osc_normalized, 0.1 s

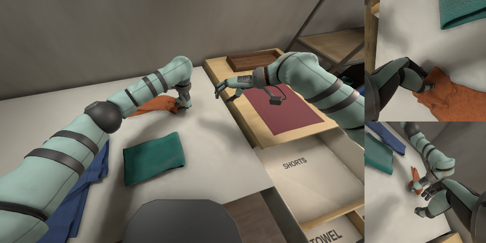R 536 -157 892, 9 24 -97, 31 91 26, 30, tips 12 18 104, 18 61 105, 3 61 105. L 587 17 777, 28 45 -85, 45 72 53, 4, tips 13 -26 105, 18 -43 106, 3 -42 105. Base. Head 0 42. Camera 213 -2 1234, 54 0 -84, 0 -100 0

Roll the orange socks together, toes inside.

[0.000, 0.000, 0.000, 0.000, 0.000, 0.000, 0.26, 0.000, 0.000, 0.000, 0.000, 0.000, 0.000, 0.000, 0.000, 0.000, 0.003, 0.003, 0.014, -0.019, 0.007, 0.014, 1.00, 0.000, 0.000, 0.000, 0.000, 0.000, 0.000, 0.000, 0.000, 0.000, 0.000, 0.000, 0.000, 0.000, 0.000]
